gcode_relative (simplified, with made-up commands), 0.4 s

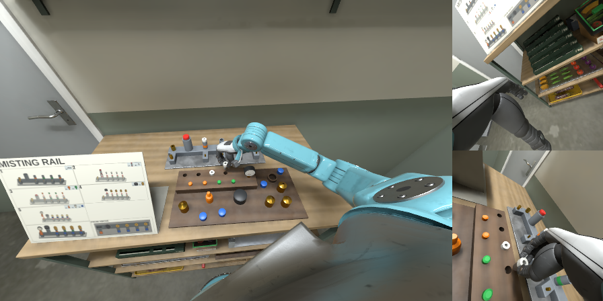R 470 -241 949, 0 0 -100, 96 29 0, 13, tips 15 32 125, 25 60 126, 7 62 126. L 150 400 754, 0 0 -100, -100 0 0, 96, tips 15 12 123, 21 -106 124, 4 -106 125. Base. Head -30 46. Camera 114 -40 1440, 61 -35 -71, -50 -87 0

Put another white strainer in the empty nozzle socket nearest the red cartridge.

T1 G91 G1 X76.5 Y-31.8 Z39.2 A0.0 B0.0 C0.0 S0.4
T1 M100 (thumb) 0.8 1.7 -0.9
T1 M100 (middle) 0.2 -1.0 -0.8
